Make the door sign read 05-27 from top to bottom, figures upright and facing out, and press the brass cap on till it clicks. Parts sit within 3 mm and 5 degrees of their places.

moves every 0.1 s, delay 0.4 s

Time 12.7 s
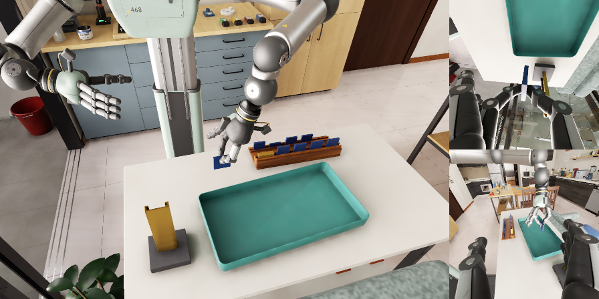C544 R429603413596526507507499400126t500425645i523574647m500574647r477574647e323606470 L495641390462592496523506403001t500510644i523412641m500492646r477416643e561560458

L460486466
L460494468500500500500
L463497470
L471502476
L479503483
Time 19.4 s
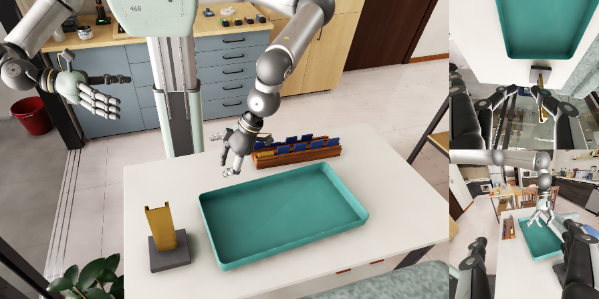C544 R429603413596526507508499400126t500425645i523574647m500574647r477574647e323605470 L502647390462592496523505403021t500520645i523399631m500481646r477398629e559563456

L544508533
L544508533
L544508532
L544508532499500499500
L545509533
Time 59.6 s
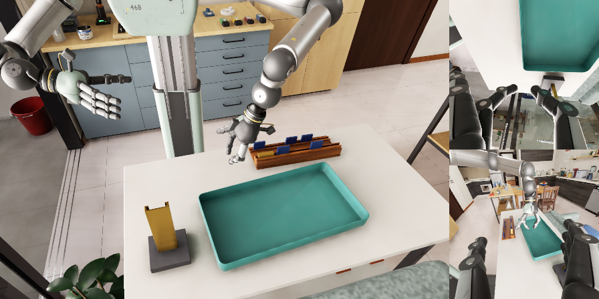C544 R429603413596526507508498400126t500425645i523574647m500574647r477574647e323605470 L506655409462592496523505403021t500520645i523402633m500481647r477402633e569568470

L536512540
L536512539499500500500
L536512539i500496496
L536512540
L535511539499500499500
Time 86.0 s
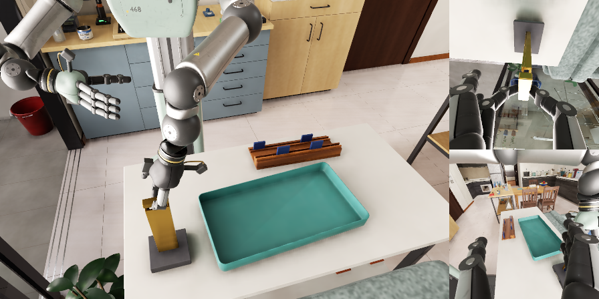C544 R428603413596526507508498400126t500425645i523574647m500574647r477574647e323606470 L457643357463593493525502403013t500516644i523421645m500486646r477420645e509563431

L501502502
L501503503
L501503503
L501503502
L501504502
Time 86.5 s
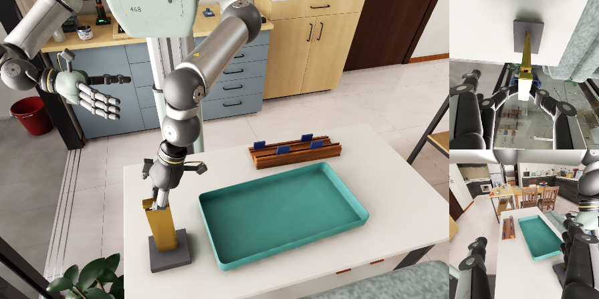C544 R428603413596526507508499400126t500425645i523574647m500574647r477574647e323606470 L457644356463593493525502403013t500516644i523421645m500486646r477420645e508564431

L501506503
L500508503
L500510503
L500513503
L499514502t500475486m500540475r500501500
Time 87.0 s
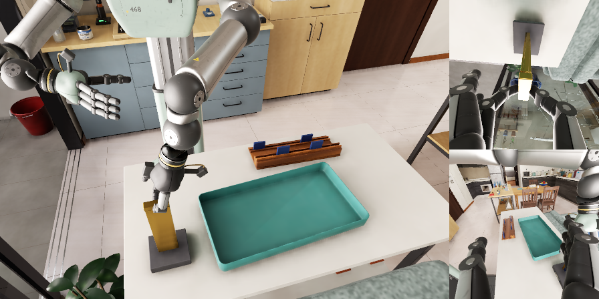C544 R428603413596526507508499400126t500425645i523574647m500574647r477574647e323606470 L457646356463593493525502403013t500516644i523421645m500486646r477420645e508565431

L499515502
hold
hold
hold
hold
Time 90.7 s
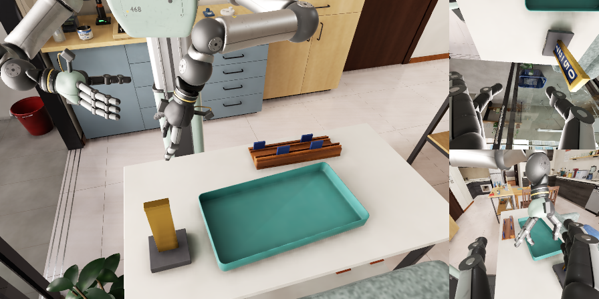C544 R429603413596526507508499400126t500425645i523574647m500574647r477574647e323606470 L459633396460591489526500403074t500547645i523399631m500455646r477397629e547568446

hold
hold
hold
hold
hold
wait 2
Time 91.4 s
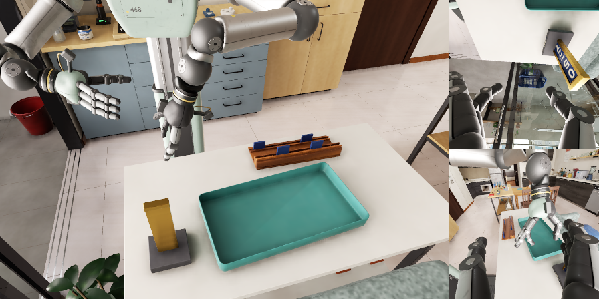C544 R429603413596526507508499400126t500425645i523574647m500574647r477574647e323606470 L458633396459591489526500403074t500547645i523399631m500455646r477397629e547567446

hold
hold
hold
hold
hold
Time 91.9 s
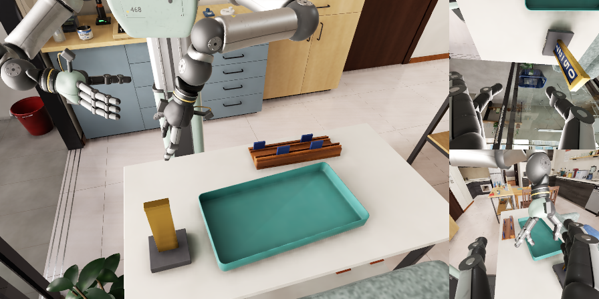C544 R429603413596526507508499400126t500425645i523574647m500574647r477574647e323606470 L458633396459591489526500403074t500547645i523399631m500455646r477397629e547567446

hold
hold
hold
hold
hold
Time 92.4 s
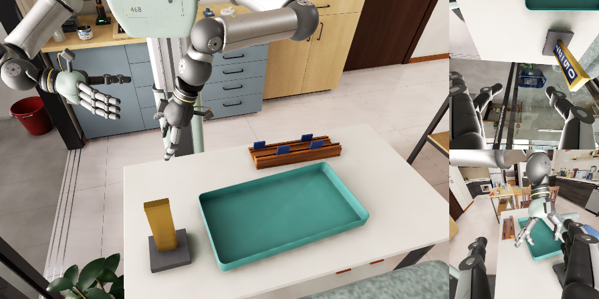C544 R429603413596526507508499400126t500425645i523574647m500574647r477574647e323606470 L458633396459591489526500403074t500547645i523399631m500455646r477397629e547567446

done
